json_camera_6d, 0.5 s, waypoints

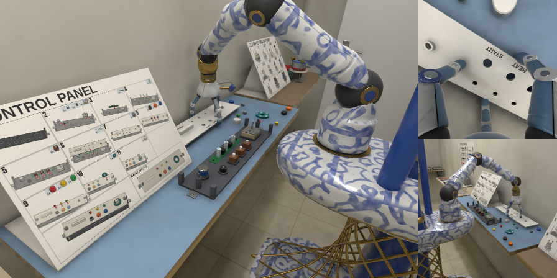R 3 -100 1039, 3 82 57, -51 51 -69, 107, tips 0 -51 147, 60 28 148, -61 29 148. Base. Camera 433, 3 -88 -48
{"arm": {"position": [0.003, -0.100, 1.039], "rotation": [0.859, 0.271, -0.435, -0.512, 0.505, -0.695], "gripper": 0.107, "thumb": [0.000, -0.051, 0.147], "index": [0.060, 0.028, 0.148], "middle": [-0.061, 0.029, 0.148]}, "base": [0.000, 0.000, 0.000]}

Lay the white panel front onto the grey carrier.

{"arm": {"position": [0.015, -0.156, 0.998], "rotation": [0.859, 0.271, -0.435, -0.511, 0.503, -0.696], "gripper": 0.093, "thumb": [0.000, -0.051, 0.147], "index": [0.045, 0.026, 0.148], "middle": [-0.046, 0.027, 0.149]}, "base": [0.000, 0.000, 0.000]}
